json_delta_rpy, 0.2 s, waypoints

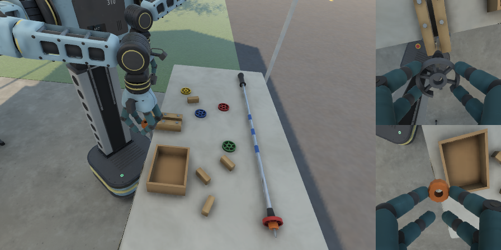R 524 -169 993, -3 0 -100, 91 40 -3, 22, tips 18 -19 131, 19 20 131, -19 12 129, -19 -12 129. L 327 3 988, 0 0 -100, 42 -91 0, 39, tips 18 27 131, 19 -28 131, -19 -29 131, -19 28 131. Base. Camera 880 -406 1399, -45 57 -69, 75 66 6

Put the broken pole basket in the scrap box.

{"right": {"position": {"x": -0.1, "y": 2.8, "z": 0.6}, "rotation": {"roll": -0.2, "pitch": 0.0, "yaw": 0.0}, "grip": 0.06, "thumb": {"thumb_x": 0.0, "thumb_y": 4.8, "thumb_z": -1.3}, "index": {"index_x": 0.0, "index_y": -6.9, "index_z": -2.0}, "middle": {"middle_x": 0.0, "middle_y": 0.4, "middle_z": 0.1}, "ring": {"ring_x": 0.0, "ring_y": -0.4, "ring_z": 0.1}}, "left": {"position": {"x": -0.1, "y": 2.7, "z": -0.1}, "rotation": {"roll": -0.2, "pitch": 0.0, "yaw": 0.0}, "grip": 0.22, "thumb": {"thumb_x": -0.2, "thumb_y": -9.6, "thumb_z": -1.9}, "index": {"index_x": 0.0, "index_y": 15.4, "index_z": -3.6}, "middle": {"middle_x": 0.0, "middle_y": 16.4, "middle_z": -3.9}, "ring": {"ring_x": 0.0, "ring_y": -15.5, "ring_z": -3.7}}, "base": {"forward": 0.1, "left": -8.5, "turn_left": 0.0}}
